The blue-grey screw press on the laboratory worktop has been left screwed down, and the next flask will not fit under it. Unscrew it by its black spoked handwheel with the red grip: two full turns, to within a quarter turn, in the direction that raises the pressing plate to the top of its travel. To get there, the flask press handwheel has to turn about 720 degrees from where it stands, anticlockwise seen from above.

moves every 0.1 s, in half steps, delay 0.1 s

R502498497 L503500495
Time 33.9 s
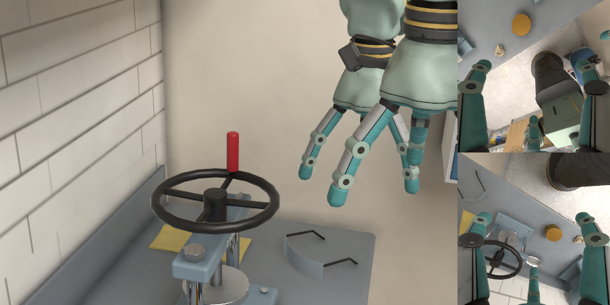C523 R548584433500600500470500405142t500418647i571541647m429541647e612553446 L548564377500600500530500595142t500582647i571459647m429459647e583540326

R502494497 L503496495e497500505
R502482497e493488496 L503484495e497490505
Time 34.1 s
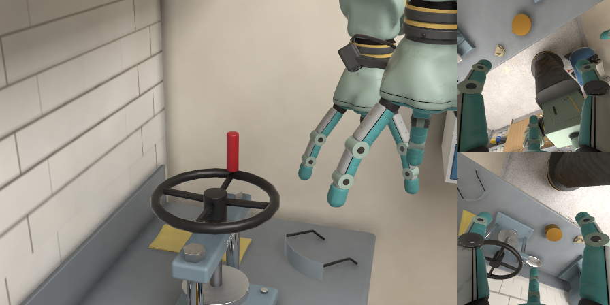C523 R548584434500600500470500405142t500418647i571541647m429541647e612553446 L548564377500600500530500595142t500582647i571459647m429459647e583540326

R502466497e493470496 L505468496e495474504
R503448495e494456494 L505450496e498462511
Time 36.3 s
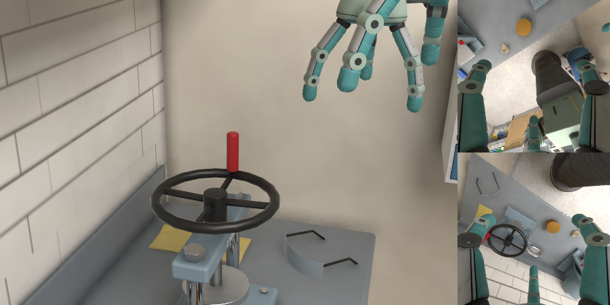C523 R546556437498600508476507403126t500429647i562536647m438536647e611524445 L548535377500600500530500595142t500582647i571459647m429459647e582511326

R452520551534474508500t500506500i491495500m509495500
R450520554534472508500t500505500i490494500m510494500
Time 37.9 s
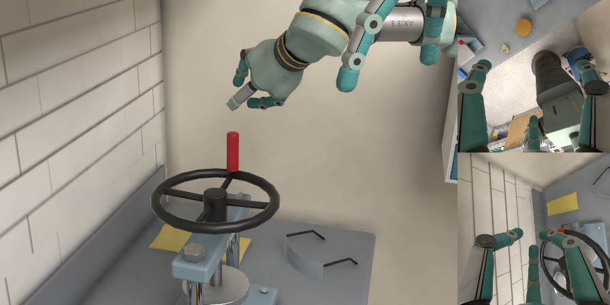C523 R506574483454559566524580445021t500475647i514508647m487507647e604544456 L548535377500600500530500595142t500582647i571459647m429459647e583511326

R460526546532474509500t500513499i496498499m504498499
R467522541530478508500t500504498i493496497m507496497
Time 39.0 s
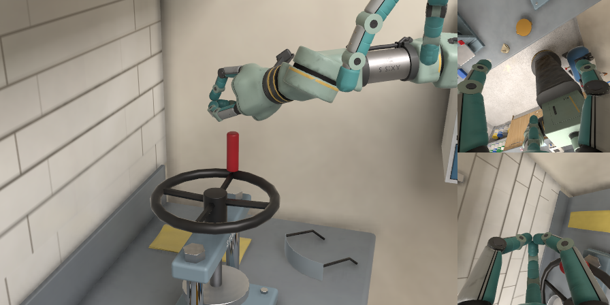C523 R497580493438540567527591470000t500489645i506503644m494502644e605554462 L548535377500600500530500595142t500582647i571459647m429459647e583511326

R502506497t500501502i499501502m501501502
R504524498i500501503
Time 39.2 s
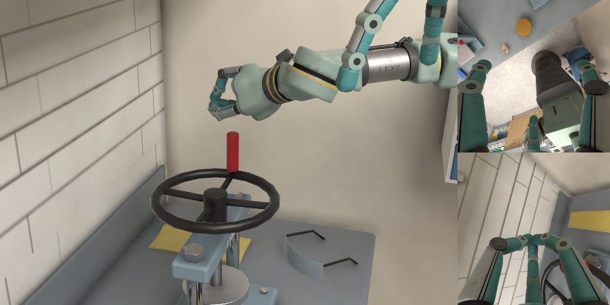C523 R497580493438540567527591470000t500491645i506502645m494502645e605554462 L548535377500600500530500595142t500582647i571459647m429459647e583511326

R504546498t500501502m501501502
R504562498t500505500i497499500m503499500
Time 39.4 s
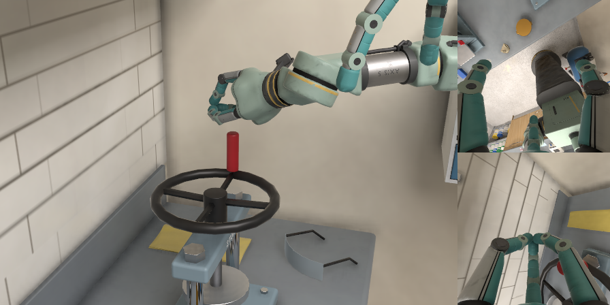C523 R498584493438540567527591470001t500490647i507503647m493503647e604556463 L548535377500600500530500595142t500582647i571459647m429459647e583511326

R502568497t500506500
R502564497t500508496i489494494m511494494
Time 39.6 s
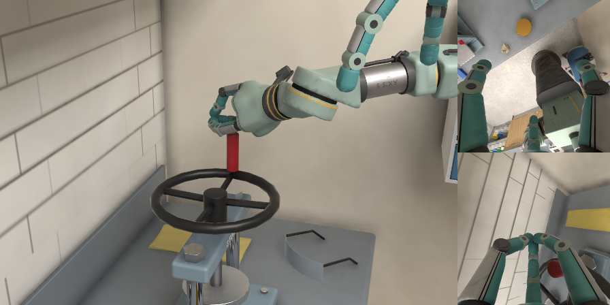C523 R498591493438540567527591470000t500492648i507504648m493504648e604559463 L548535377500600500530500595142t500582647i571459647m429459647e583511326

R502552497t500505497i492495496m507496496
R504538498m507496496
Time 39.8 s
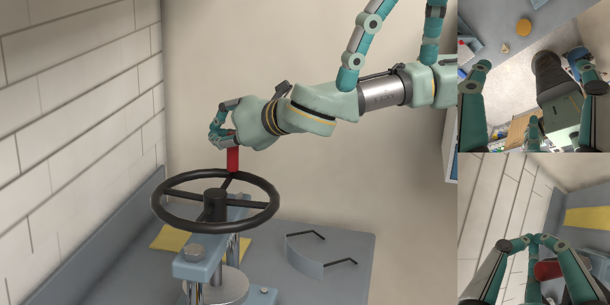C523 R497596493438540567527591470000t500492647i506503647m494503647e604562464 L548535377500600500530500595142t500582647i571459647m429459647e583511326

R505522496
R505510496
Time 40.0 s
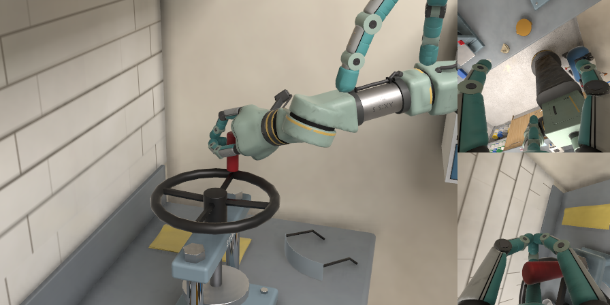C523 R498599493438540567527591470000t500492647i506503648m494503647e604564464 L548535377500600500530500595142t500582647i571459647m429459647e583511326

Ri494496497
hold
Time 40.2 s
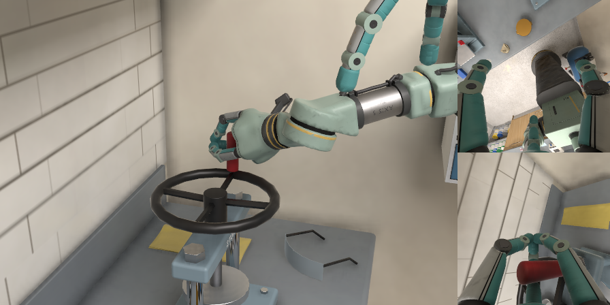C523 R498600493438540567527591470000t500492647i506503648m494503647e604564465 L548535377500600500530500595142t500582647i571459647m429459647e583511326

Rm506496497
Ri494496496
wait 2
R503492495
R504492493
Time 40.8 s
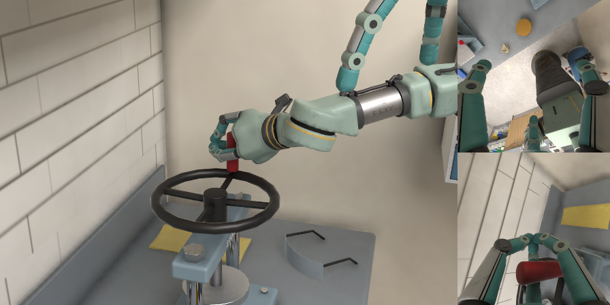C523 R498600493438540567527591470000t500492647i506503647m494503648e604564465 L548535377500600500530500595142t500582647i571459647m429459647e583511326

R504492493
hold
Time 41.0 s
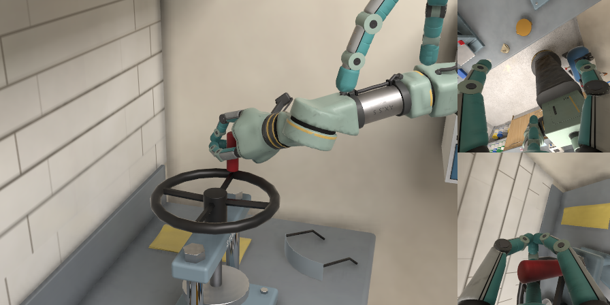C523 R498599493438540567527591470000t500492647i506503647m494503648e604564464 L548535377500600500530500595142t500582647i571459647m429459647e583511326

hold
hold
R478496506502500501500
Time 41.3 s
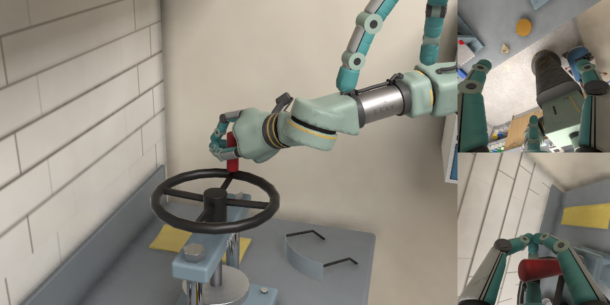C523 R498599493438540567527591470000t500492647i506503647m494503648e604564465 L548535377500600500530500595142t500582647i571459647m429459647e583511326

R451498513505496503500
R417500508506492506500m505497496e431536440
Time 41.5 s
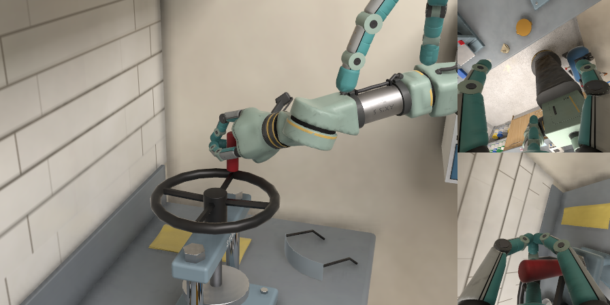C523 R496599494438540568527592470000t500492647i506503647m494503648e601565462 L548535377500600500530500595142t500582647i571459647m429459647e583511326

R395500498508486507500t500504497e414546416
R387496467508480509500i495497497e413548402
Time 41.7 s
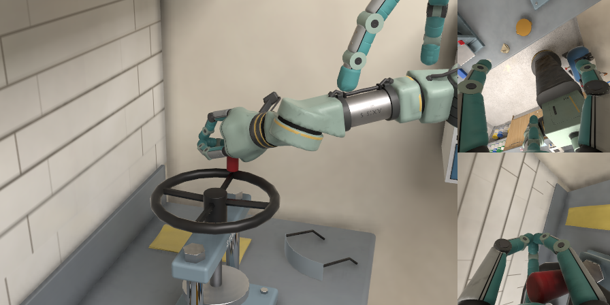C523 R488600496436538567526593473000t500492647i506503647m494503647e595568457 L548535377500600500530500595142t500582647i571459647m429459647e582511326

R388496433508474509500i494497497m505497497
R405496397507470508500t500505498i494497497
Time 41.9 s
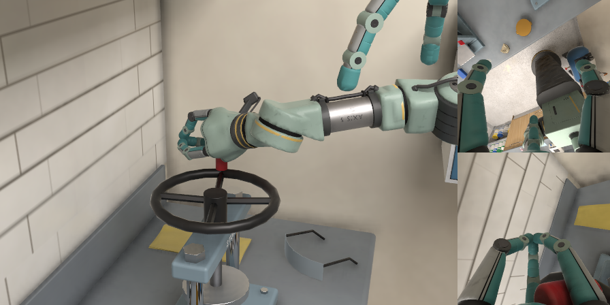C523 R478599495430534563525594477000t500491647i507502647m494503647e588572449 L548535377500600500530500595142t500582647i571459647m429459647e582511326

R424498364504468505500
R455494350503468502500
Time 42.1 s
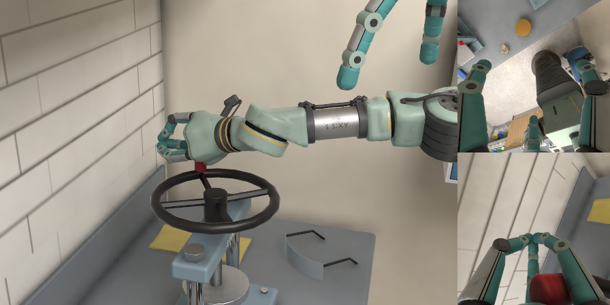C523 R469600487423532556526595481000t500491647i507502647m494503647e585574444 L548535378500600499530501595142t500582647i571459647m429459647e582511325

R482494347500468500500
R513494357498470496500 L511500497
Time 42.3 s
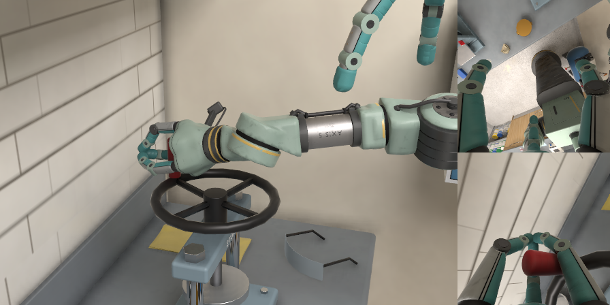C523 R464600474418532548527595484000t500491647i508502647m494503647e585573444 L547535376500600500530500595142t500582647i571459647m429459647e582511325

R534496365495472493500
R557496373494476487500e526456527 L509500501
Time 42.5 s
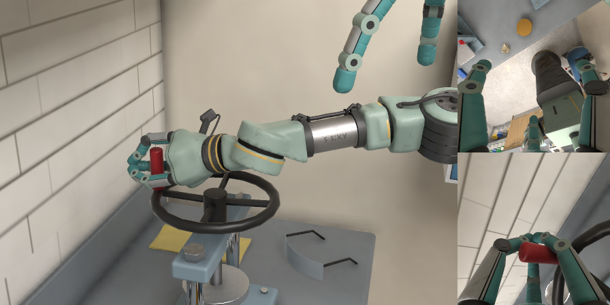C523 R465600462414533539530594486000t500491647i508502648m494503646e587570447 L547535376500600500530500595142t500582647i571459647m429459647e583511325

R578498381493480484500t500516491i479491486m517490488
R607500402492490482500t500528481i463485470m530483473
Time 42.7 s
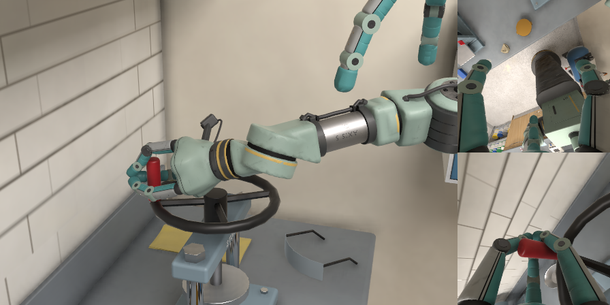C523 R468600450413537532535593488001t500490648i511500648m495502646e589565450 L547535377500600500530500595142t500582647i571459647m429459647e583511326

R629502429490500481500t500535474i457482458m535480462
R642502466490510481500i459484461m534480464e551448541
